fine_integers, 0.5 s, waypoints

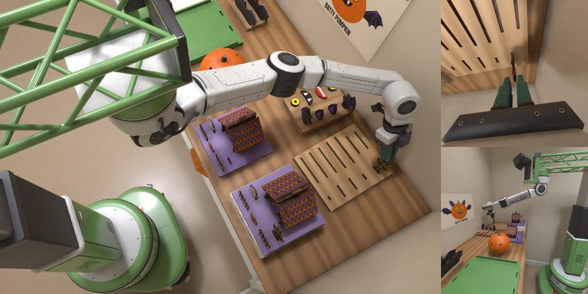R 956 -247 129, 3 -42 -91, 100 7 0, 15. Base. Camera 331 -334 1076, 16 33 -93, 90 -43 0
95647,-24663,12865,19028,20438,-4266,1489,0,0,0

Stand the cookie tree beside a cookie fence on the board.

95664,-25494,11200,19045,20435,-4277,1489,5,-3,1
